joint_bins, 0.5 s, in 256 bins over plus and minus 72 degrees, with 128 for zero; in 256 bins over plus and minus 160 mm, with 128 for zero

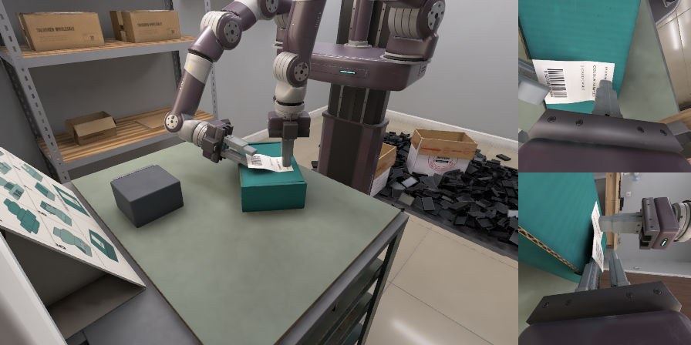R joints 4 81 22 48 -109 -87 110, 485 -8 110, -19 96 -20, -17 17 97, 20. L joints -20 60 -12 117 0 15 62, 421 61 98, 0 0 -100, -66 75 0, 0. Torso joints 854. Base. Camera 966 422 449, -66 -55 -51, -64 77 1

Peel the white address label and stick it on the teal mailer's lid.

133 150 110 106 123 119 144 55 128 128 128 128 128 128 128 0 128 128 128 128
